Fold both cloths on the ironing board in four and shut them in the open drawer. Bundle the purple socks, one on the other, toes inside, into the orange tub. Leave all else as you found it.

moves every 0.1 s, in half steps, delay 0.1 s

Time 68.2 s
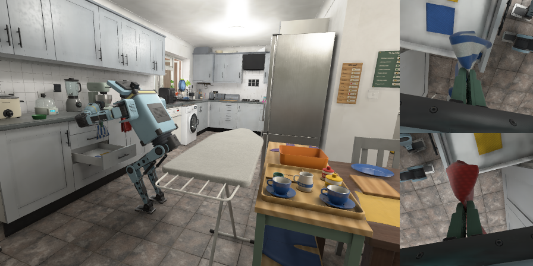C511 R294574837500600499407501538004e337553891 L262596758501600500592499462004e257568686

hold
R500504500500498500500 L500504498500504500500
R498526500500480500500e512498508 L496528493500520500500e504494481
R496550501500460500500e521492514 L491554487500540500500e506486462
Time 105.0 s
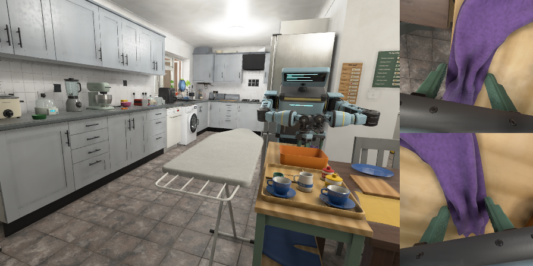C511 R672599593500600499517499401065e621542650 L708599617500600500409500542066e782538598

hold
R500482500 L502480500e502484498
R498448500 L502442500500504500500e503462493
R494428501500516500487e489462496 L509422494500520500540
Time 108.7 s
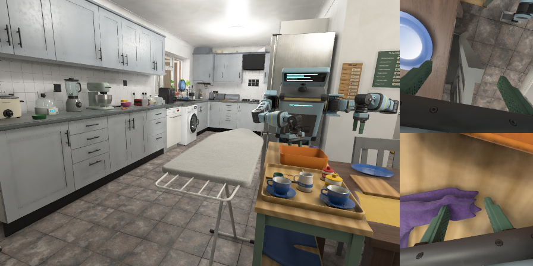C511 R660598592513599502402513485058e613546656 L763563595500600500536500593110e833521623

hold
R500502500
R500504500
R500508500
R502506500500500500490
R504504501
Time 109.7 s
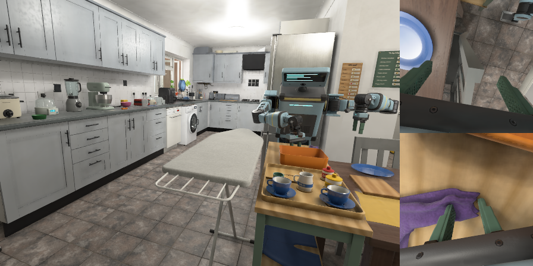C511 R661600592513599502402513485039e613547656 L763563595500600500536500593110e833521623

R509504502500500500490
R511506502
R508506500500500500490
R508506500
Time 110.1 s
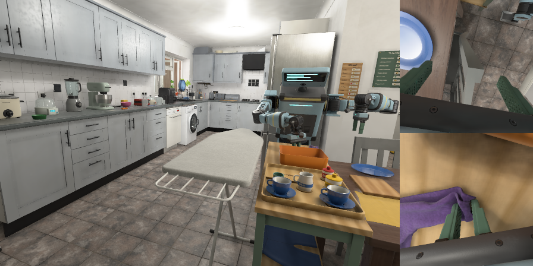C511 R663600592513599502402513485019e614547655 L763563595500600500536500593110e833521623

R504506501500502500495
R509506502
R507506503500500500500
hold
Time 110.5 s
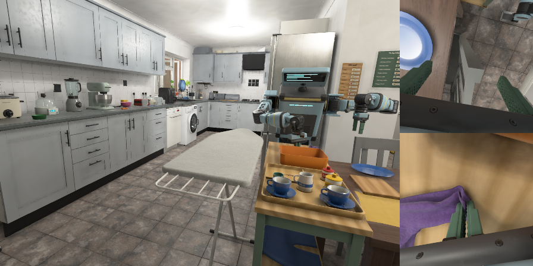C511 R664600592513599502402513486005e615547655 L763563595500600500536500593110e833521623

R502506502
hold
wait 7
R513482503493492516500
R526458507484484530500
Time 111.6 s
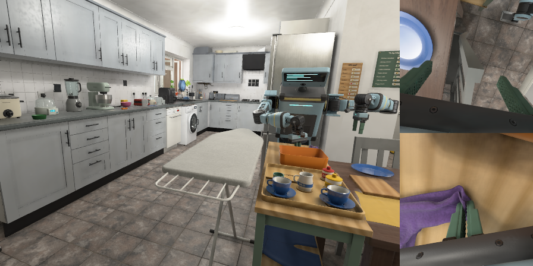C511 R665600592512599501402512485005e615546654 L763563595500600500536500593110e833521623

R537444509478476533500 L500500500
R543446512477472529500 L500500500
R549452512475466528500
R556460513475462528500
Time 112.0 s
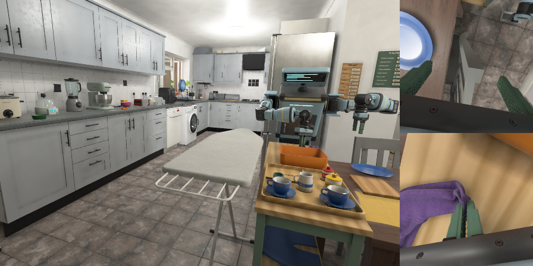C511 R672590594492599487406488469005e618540651 L763563595500600500536500593110e833521623

R560472514476460531500
R564486515475460536500e554468475
R565504517475460540500
R562516516479462539500
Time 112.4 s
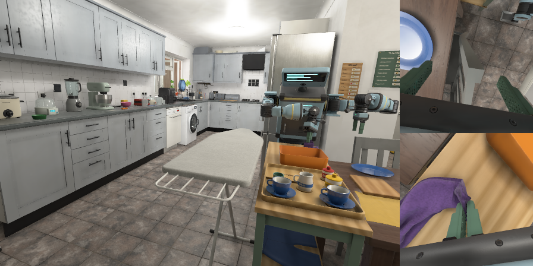C511 R685584597476590464424460449005e627533646 L763563595500600500536500593110e833521623

R554530513486470531500
R543538512493476526500
R535544509500480518500
R528540507502484512522
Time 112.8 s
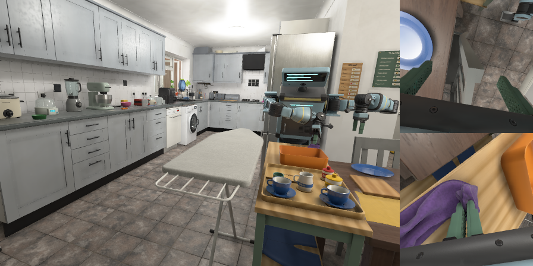C511 R697589600466578447451437439005e641533643 L763563595500600500536500593110e833521623

R515524503
R504508501
R500502500502500500500
R501500504505500497500
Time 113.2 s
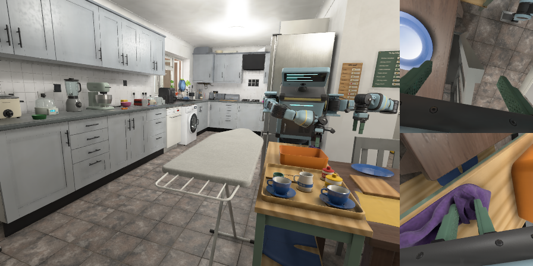C511 R701595601466576445459435436027e646535642 L763563595500600500536500593110e833521623

R512498518523500485500
R519492531545500472500e470504504
R516472527554500466500e462498506
R504448518552500467500e462492506
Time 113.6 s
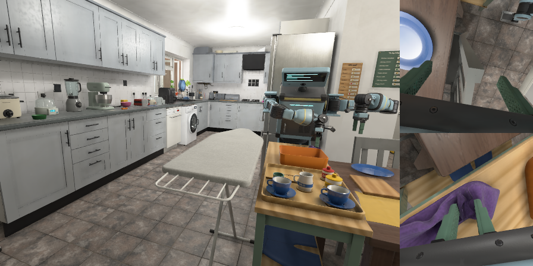C511 R703594605474588460453453425027e643536643 L763563595500600500536500593110e833521623

R473434520543502471500e445486509
R439430531534502477500 L495502503500500500490
R412440540522502485500 L464504514
R397454548511504494500 L428506527e452494455
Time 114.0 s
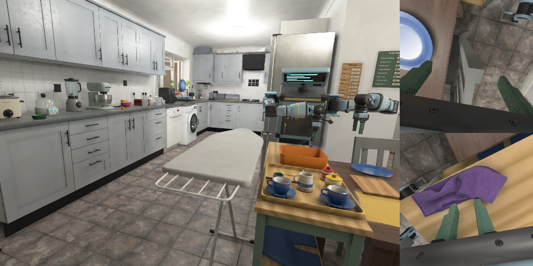C511 R698581610495600492446491416027e630533645 L763563595500600500536500593107e833521623

R392462551e394468548 L403512536e429494443
R390464553504504499500e396456558 L390512541e413496434
R392462553504506499500e401468567 L386514544e400500433
R394464550504506499500e411482571 L388514543e394500442
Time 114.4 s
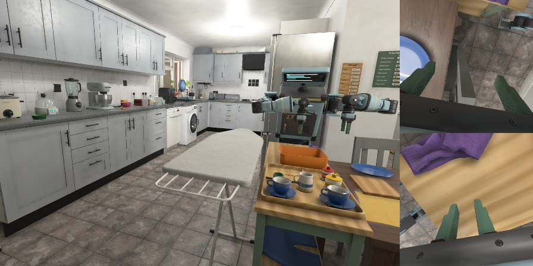C511 R672570622499600498443498418027e602526659 L740566603500600500536500593100e813520607

R407470544504504499500 L404512538
R428474535 L424508530498500502500
R459486521502502502500 L459504517
R487496507
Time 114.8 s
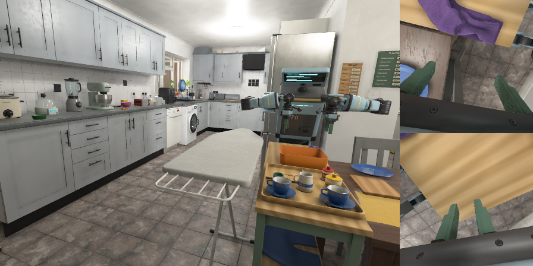C511 R655564630500600500441500419027e591525670 L722568610500600500535500594100e798520600

hold
hold
L490522522496502501460
L481544545493502504460
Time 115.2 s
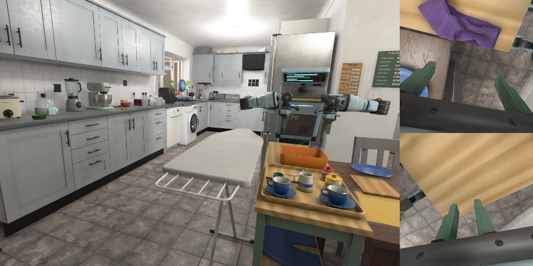C511 R654564631500600501441500419027e590524671 L721568611500600499535501594100e796521600

L476558560489502504465
L472566565489504504500
L476564554491504506500
L485558538493502504500e469530496
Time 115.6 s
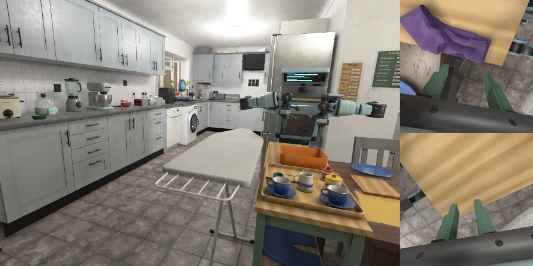C511 R654564631500600501441500419027e590524671 L716580623497600492537509592058e788527598

L492554522
L496552509
L498550502500500502500
L500546500
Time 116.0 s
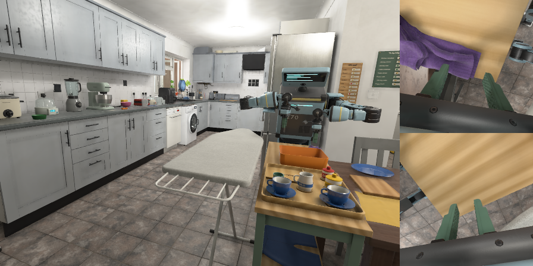C511 R654564631500600501441500419027e590524671 L714592628496599489538512592058e783534597

L502528500
L500508500
hold
hold
hold
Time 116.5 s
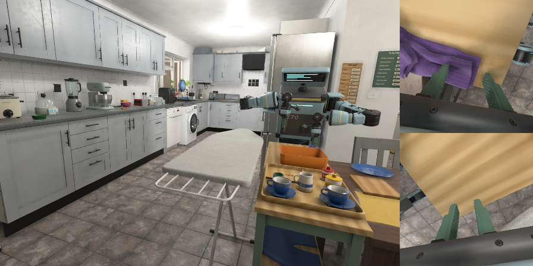C511 R654564631500600501441500419027e590524671 L713599629495599489538512592058e784538598

L500502500
L500504500
L500506500
L500506498500500500490
L499504496
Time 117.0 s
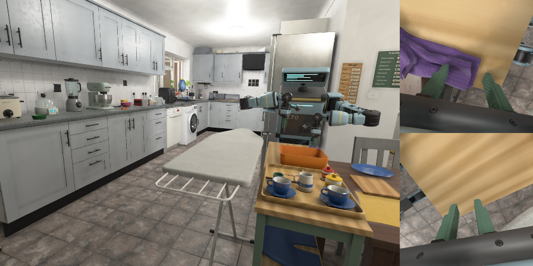C511 R654564631500600501441500419027e590524671 L713600629495599489538512592058e784538598

L496502493500500500484
L496500493
L496500493500500500491
L496500491
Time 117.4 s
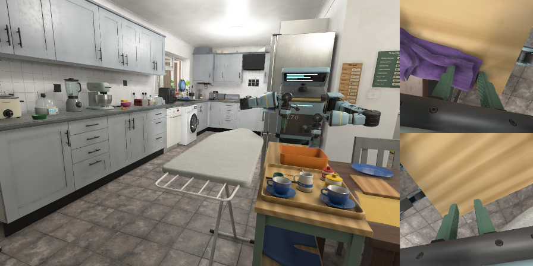C511 R654564631500600501441500419027e590524671 L713600627495599489538512592032e784539598

L496500493500500500490
L498500492
L498502492500500500490
L496504493
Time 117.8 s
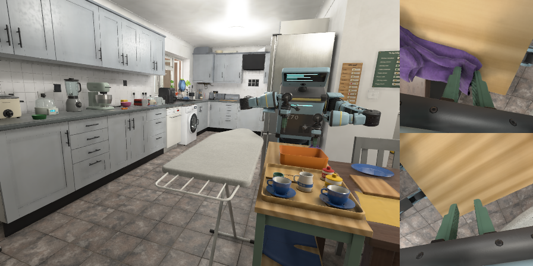C511 R654564631500600501441500419027e590524671 L712600625495599489538512592013e784538598

L496506493500500500495
L496506493500500500495
L498504492
L499504494
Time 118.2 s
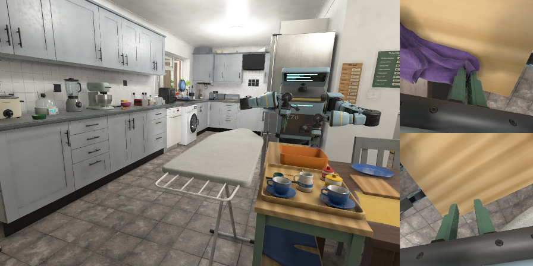C511 R654564631500600500441500419027e590524671 L712600624495599489538512592005e784538598

hold
hold
L496478491513500491500
L492454483527502484500
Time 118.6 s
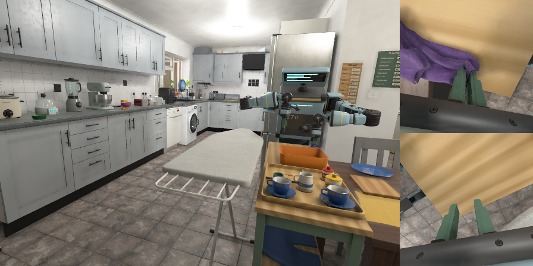C511 R654564631500600501441500419027e590524671 L712600624496599490538511592005e784538598

L487442476531504483500
L484440471528504486500
L480444463528504486500
L479454455528504486500
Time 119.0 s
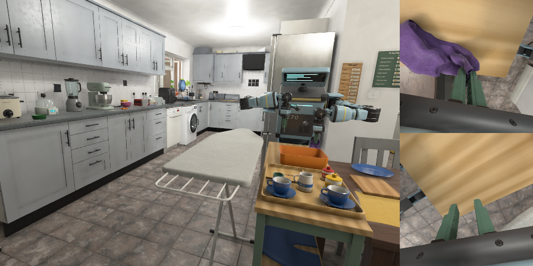C511 R654564631500600501441500419027e590524671 L708587617507599512540486591005e781532597

L475474450532504485500
L475496448532506485500
L476522452528506486500
L481538459520504490500
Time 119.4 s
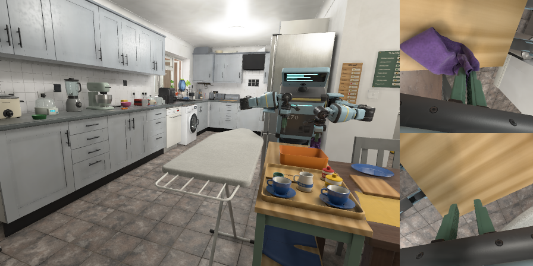C511 R654564631500600501441500419027e590524671 L703583606518592535541461582005e771531596

L486546470
L491544477502502500522
L496528489e488506502
L499512496
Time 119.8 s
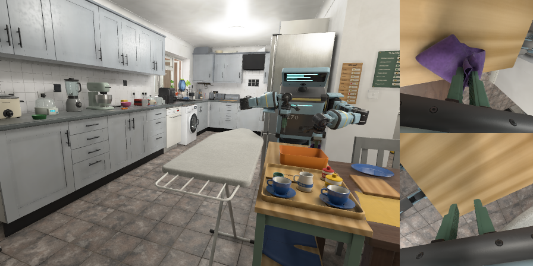C511 R654564631500600501441500419027e590524671 L700592600522588541541453578018e762536598

hold
L499500496494500501500
L487492476476500511500
L479478459458498523540
